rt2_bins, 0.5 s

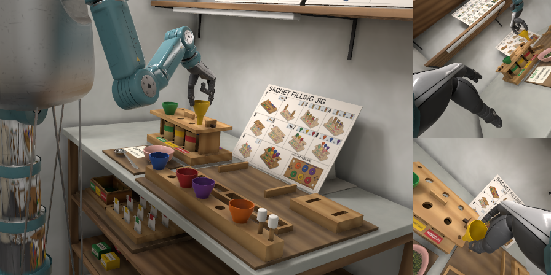R 360 -424 225, 0 0 -100, 77 -64 0, 33, tips 15 13 124, 15 78 125, 6 45 62. L 465 101 231, 27 -44 -86, -45 73 -51, 96, tips 15 12 123, 21 -106 124, 4 -106 125. Base. Camera -1029 -821 495, 93 25 -26, 28 -96 7

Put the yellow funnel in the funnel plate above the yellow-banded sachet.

0 193 191 131 128 128 128 207 128 131 127 128 125 128 128 128 128 128 128 128 128 128 128 0 128 128 128 128 128 128 128 128 128 128 128 128
